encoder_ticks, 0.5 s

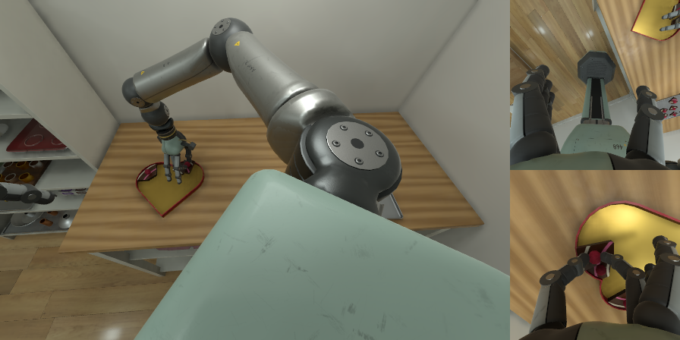R joints 96 40 -121 78 -72 14 27, 557 -337 855, -13 -2 -99, -19 98 0, 14, tips 0 -17 145, 23 87 140, 0 15 147, -23 87 141. L joints 147 19 -108 111 -71 51 -88, 408 48 1226, 0 0 -100, 0 -100 0, 126, tips 0 76 145, 23 -74 147, 0 -74 147, -23 -74 147. Torso joints 747. Base. Head -60 54. Camera 91 -65 1463, 29 -50 -81, -87 -50 0
3144,2498,675,2940,1234,2202,2357,14,0,-17,145,23,87,140,0,15,147,-23,87,141,3724,2261,815,3308,1236,2627,1044,126,0,76,145,23,-74,147,0,-74,147,-23,-74,147,747,0,0,2048,1364,2667

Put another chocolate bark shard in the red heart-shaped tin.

3132,2500,676,2933,1247,2201,2352,0,0,-13,143,23,87,140,0,7,144,-23,87,141,3724,2261,815,3308,1236,2627,1043,126,0,76,145,23,-74,147,0,-74,147,-23,-74,147,747,0,0,2048,1365,2667
